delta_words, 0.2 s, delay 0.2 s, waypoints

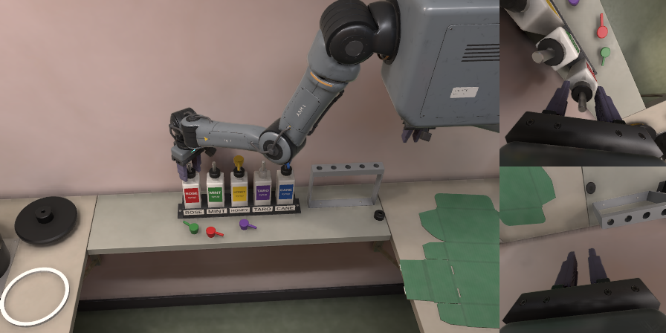R 512 1033 1191, -2 96 26, -100 -1 -7, 24. L -183 1144 1141, 0 100 0, -65 0 -76, 48. Base. Camera 1336, 1 70 71, 100 -1 0

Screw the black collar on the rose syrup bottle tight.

R right 1 away 1 tipaway 0 L right 0 ccw 47 B500500500
